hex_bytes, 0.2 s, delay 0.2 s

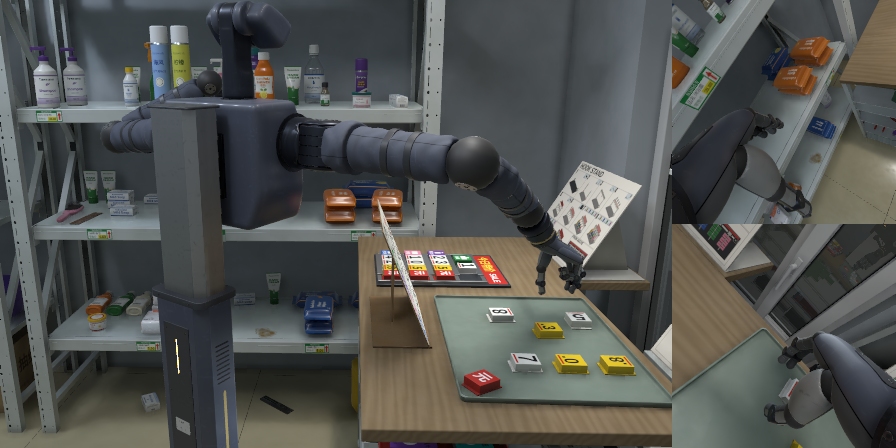R 513 503 1302, 0 100 1, 97 0 22, 57, tips 15 11 124, 24 82 125, 7 83 126, -10 40 66, -22 39 60. L -288 242 1818, 0 100 0, -58 0 -81, 96, tips 15 12 123, 21 -106 124, 4 -106 125, -12 -107 122, -28 -104 102. Base. Camera 571, 0 26 97, 100 0 0

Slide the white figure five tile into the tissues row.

72F86F89380680F8E968F800800800800800800800800800800800800800800800800800800800800800000800800800800800800800800800800800800800800800800800800
